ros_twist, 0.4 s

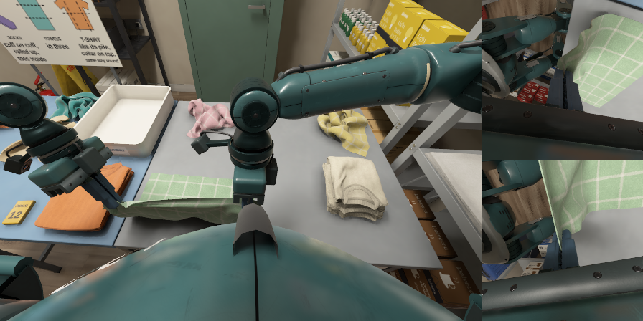R 275 1 990, -27 1 -96, 96 1 -27, 2. L 278 275 988, -27 -34 -90, 96 -5 -27, 2. Base. Head 3 51. Camera 105 4 1350, 63 3 -78, 5 -100 0

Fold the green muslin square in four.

right_twist: {linear: {x: 0.027, y: -0.003, z: -0.051}, angular: {x: 0.06, y: 0.14, z: 0.00}}
right_gripper: {position: 0.000}
left_twist: {linear: {x: 0.045, y: -0.004, z: -0.049}, angular: {x: -0.01, y: 0.15, z: -0.01}}
left_gripper: {position: 0.001}
cmd_vel: {linear: {x: 0.000, y: 0.000}, angular: {z: 0.000}}
head: {pan: 0.00, tilt: 0.00}
